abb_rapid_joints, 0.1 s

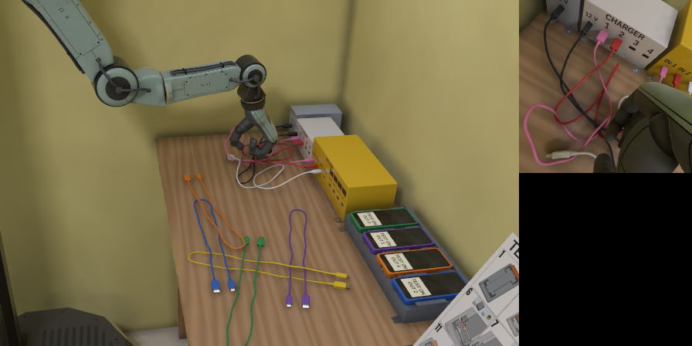R joints -9 22 74 2 -86 17, 609 124 48, -46 14 -88, 88 -8 -47, 10, tips 23 35 128, 24 75 130, 8 52 89, -14 48 79. Torso joints 761. Base. Camera 269 -1333 830, 22 84 -49, 97 -23 5
MoveAbsJ [-9.0,21.8,73.5,2.2,-85.5,17.3], vmax, fine, tool0;
g_MoveTo 9.7;
Set_thumb [22.6,34.6,128.4];
Set_index [23.9,74.6,130.3];
Set_middle [7.7,52.1,89.0];
Set_ring [-13.5,48.5,79.4];
Set_torso [760.7];
Set_base [0.0,0.0,0.0];

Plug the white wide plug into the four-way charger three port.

MoveAbsJ [-9.2,20.3,72.6,2.5,-82.8,17.4], vmax, fine, tool0;
g_MoveTo 8.5;
Set_thumb [22.3,36.7,128.7];
Set_index [23.2,74.6,130.5];
Set_middle [7.7,53.2,89.6];
Set_ring [-13.6,48.0,78.9];
